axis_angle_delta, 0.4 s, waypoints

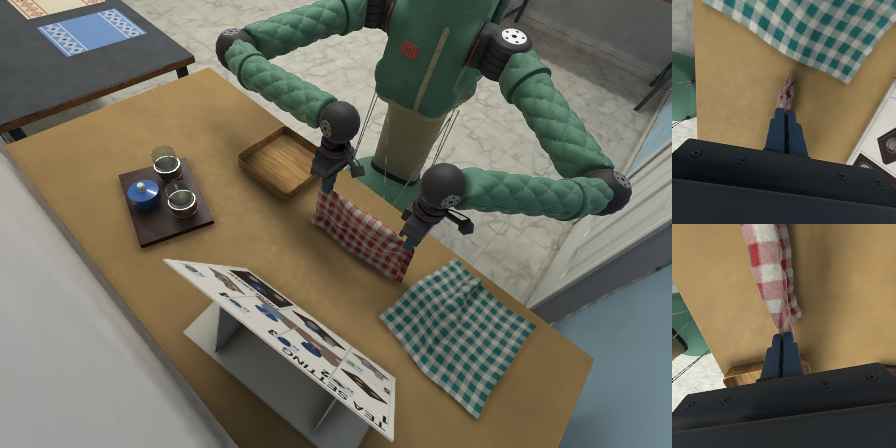R 783 22 936, 4 0 -100, 99 -14 4, 2. L 819 277 939, 4 0 -100, 99 -14 4, 2. Base. Camera 1325 275 1618, -54 -21 -81, -51 85 12

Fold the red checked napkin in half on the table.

right position: -6.5 1.0 -3.8; rotation: -0.15 -0.99 0.00 13.7
left position: -6.5 1.0 -3.8; rotation: -0.14 -0.99 0.00 14.3; gripper: 0.1
base: 0.0 0.0 0.0
